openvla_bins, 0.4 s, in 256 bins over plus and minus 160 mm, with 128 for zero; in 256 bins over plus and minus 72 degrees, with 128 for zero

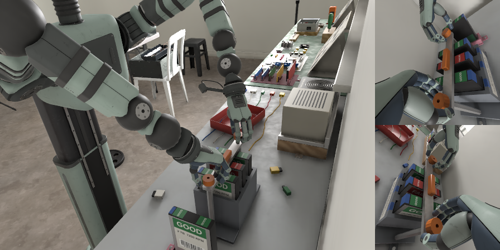R 49 128 686, 9 85 52, 89 -30 33, 36, tips 13 15 104, 17 63 105, 3 63 105, -11 64 103. L 142 30 826, 10 85 51, -18 -49 85, 35, tips 13 -16 104, 18 -64 106, 3 -64 105, -11 -63 103. Base. Camera 650, -11 -86 -51

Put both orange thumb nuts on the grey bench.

128 128 128 135 194 167 111 128 128 128 128 128 128 128 128 128 128 128 128 129 128 130 136 195 167 111 128 128 128 128 128 128 128 129 128 128 128 128 128 128 128
